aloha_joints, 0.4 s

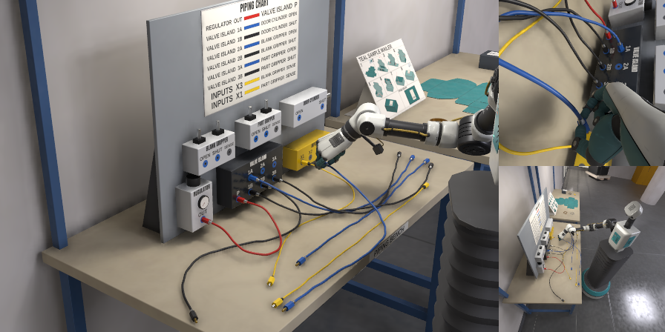R joints 5 46 91 45 -52 -53, 490 -522 85, 29 -50 -82, 75 65 -13, 3, tips 17 34 107, 19 57 108, 6 46 63, -10 43 55, -22 42 51. Torso joints 414. Base. Camera 318 1480 963, 19 -90 -40, -98 -20 -1
[0.082, 0.804, 1.595, 0.777, -0.910, -0.924, 0.03, 0.017, 0.034, 0.107, 0.019, 0.057, 0.108, 0.006, 0.046, 0.063, -0.010, 0.043, 0.055, -0.022, 0.042, 0.051, 0.414, 0.000, 0.000, 0.000]

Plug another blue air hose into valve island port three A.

[0.240, 0.702, 1.542, 0.988, -0.966, -1.320, 0.00, 0.020, 0.055, 0.094, 0.023, 0.038, 0.094, 0.006, 0.046, 0.063, -0.010, 0.042, 0.056, -0.021, 0.042, 0.051, 0.414, 0.000, 0.000, 0.000]
